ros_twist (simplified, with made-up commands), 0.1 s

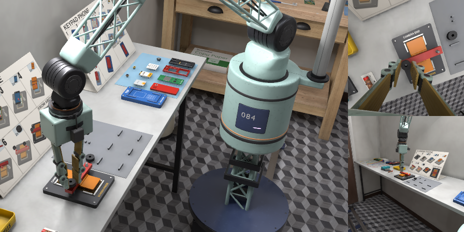R 837 -423 79, 0 0 -100, -87 49 0, 29. Camera 1781 153 1051, -79 -23 -56, -32 94 7

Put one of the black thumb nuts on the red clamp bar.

twist: {linear: {x: 0.000, y: 0.000, z: 0.000}, angular: {x: 0.00, y: -0.01, z: -1.53}}
gripper: {position: 0.020}
